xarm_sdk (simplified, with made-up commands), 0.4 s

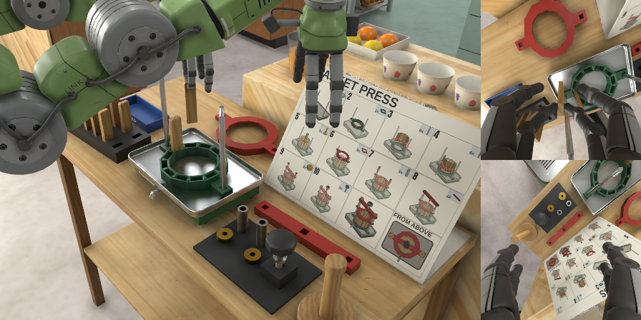R 571 -331 343, 0 0 -100, 64 77 0, 126, tips 18 -74 147, 18 74 147, -18 74 147, -18 -74 147. L 624 59 208, -1 0 -100, -44 -90 0, 53, tips 18 34 147, 18 -34 147, -18 -11 148, -18 12 148. Base. Camera -6 -782 728, 55 60 -58, 74 -67 1
right.set_servo_cartesian([570.8, -330.6, 343.4, 179.7, -0.1, 140.3])
right.set_gripper_position(850)
right.move_thumb(18.4, -73.8, 146.7)
right.move_index(18.4, 73.7, 146.7)
right.move_middle(-18.4, 73.7, 146.7)
right.move_ring(-18.4, -73.7, 146.7)
left.set_servo_cartesian([624.0, 58.6, 208.2, 179.9, 0.8, -26.4])
left.set_gripper_position(354)
left.move_thumb(18.5, 34.3, 146.7)
left.move_index(18.4, -34.3, 146.6)
left.move_middle(-18.4, -10.8, 148.3)
left.move_ring(-18.4, 11.7, 148.1)
base.move(0.0, 0.0, 0.0)

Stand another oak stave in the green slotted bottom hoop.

right.set_servo_cartesian([569.2, -330.6, 344.3, 179.6, -0.1, 140.3])
right.move_middle(-18.4, 73.6, 146.7)
left.set_servo_cartesian([589.8, 20.4, 186.8, 180.0, 0.3, -31.9])
left.set_gripper_position(358)
left.move_index(18.4, -34.9, 146.6)
left.move_middle(-18.4, 6.2, 140.5)
left.move_ring(-18.4, -5.6, 140.3)
base.move(0.1, 0.0, 0.0)
